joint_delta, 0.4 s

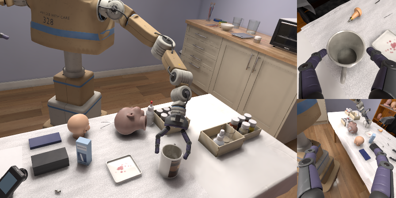R joints 80 43 -63 88 -69 47 129, 382 -110 350, -26 87 -41, 95 31 6, 126, tips 0 -74 146, 0 74 147. L joints 24 66 -28 47 -32 10 150, 466 694 89, 73 8 -68, 11 -99 0, 91, tips 0 55 146, 0 -53 147. Torso joints 515. Camera 1094 707 676, -84 -17 -51, -26 96 11

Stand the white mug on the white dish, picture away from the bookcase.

R500500500501500500500500 L544467471437504513463501t500499500i500498500
